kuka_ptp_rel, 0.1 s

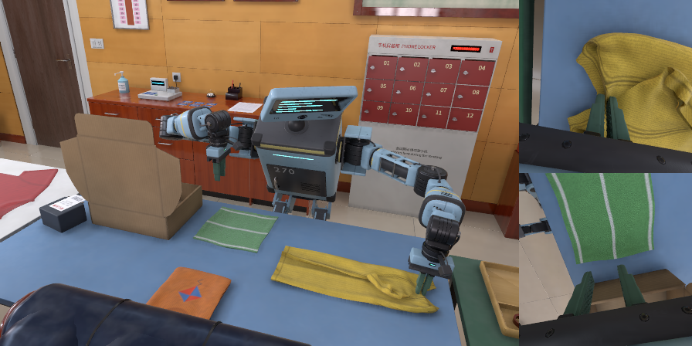R joints 147 50 -82 116 113 -105 -20, 437 -221 963, 1 0 -100, 100 0 1, 36. L joints 125 57 -90 62 94 -85 4, 617 501 776, 6 -8 -99, -1 -100 8, 6. Torso joints 257. Base. Camera 1581 301 1536, -87 -28 -41, -31 95 1

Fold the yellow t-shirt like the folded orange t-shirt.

L: GRIP(0.7)
